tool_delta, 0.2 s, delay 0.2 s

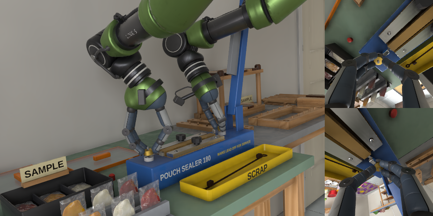R 136 206 885, 33 90 27, -19 -21 96, 9, tips 0 -15 145, 12 10 146, -12 12 146. L -49 207 721, -3 100 0, 99 3 -15, 11, tips 0 15 145, 12 -11 146, -12 -14 146. Base. Camera 292, -1 17 99, 100 9 0

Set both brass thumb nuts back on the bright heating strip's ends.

R500500502500500500505t500497500i500504500m500503500 L500500501500500500505t500503500i500497500m500497500 B500500500
